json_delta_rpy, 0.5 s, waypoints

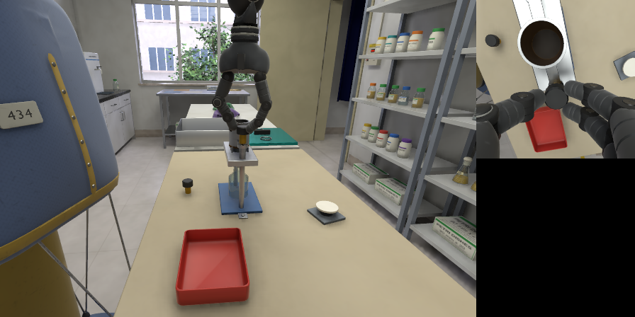R 506 190 240, 0 0 -100, 100 5 0, 22, tips 0 -24 176, 15 20 178, -15 20 177. Base. Camera 626 -398 368, -20 92 -34, 97 22 2

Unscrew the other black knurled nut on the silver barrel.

{"arm": {"position": {"x": 0.5, "y": 0.8, "z": 11.2}, "rotation": {"roll": 0.0, "pitch": -0.2, "yaw": -33.1}, "grip": 0.21, "thumb": {"thumb_x": 0.0, "thumb_y": -4.0, "thumb_z": 0.3}, "index": {"index_x": 0.0, "index_y": 7.5, "index_z": -0.1}, "middle": {"middle_x": 0.0, "middle_y": 6.4, "middle_z": -0.1}}}
